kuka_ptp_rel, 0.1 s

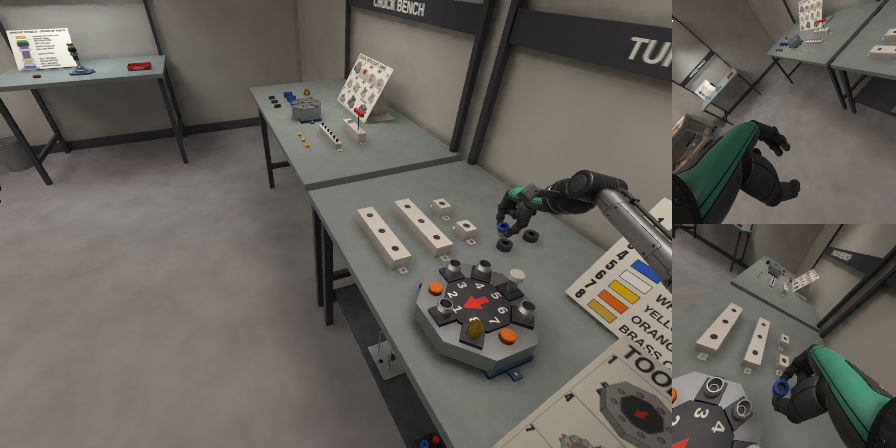R joints 45 44 -26 54 63 -50 -13, 630 -454 209, 11 9 -99, 99 2 11, 9, tips 14 30 124, 15 64 125, 7 45 63, -10 43 56, -22 41 51. L joints 82 87 -64 109 82 -74 23, 455 406 448, -1 0 -100, -100 -1 1, 43, tips 15 -17 125, 24 -76 125, 6 -76 125, -10 -41 66, -22 -39 59. Torso joints 428. Base. Head -6 38. Camera 88 -9 680, 78 -8 -62, -10 -99 0

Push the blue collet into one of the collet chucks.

R: PTP_REL {A1 -0.41, A2 -0.34, A3 0.34, A4 -0.32, A5 -0.23, A6 -0.50, A7 3.61}
R: GRIP(0.0)
